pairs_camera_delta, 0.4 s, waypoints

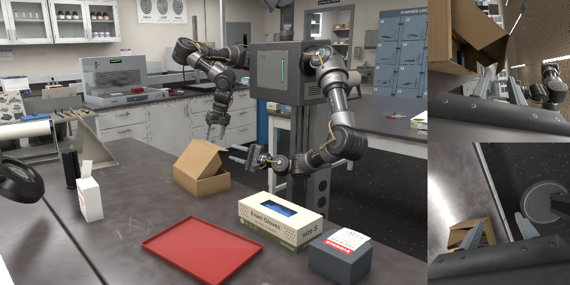R 1 -27 1622, -21 92 33, 85 1 53, 70. L 83 41 1408, -88 -25 41, 21 -97 -12, 38. Base. Camera 582, -4 -96 -28

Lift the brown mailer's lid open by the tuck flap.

R: position x=+0 y=+0 z=+0 | L: position x=-48 y=-14 z=-2 rotation rx=+0.1 ry=-0.6 rz=+0.0 | base forward=+0 left=+0 turn_left=+0.0
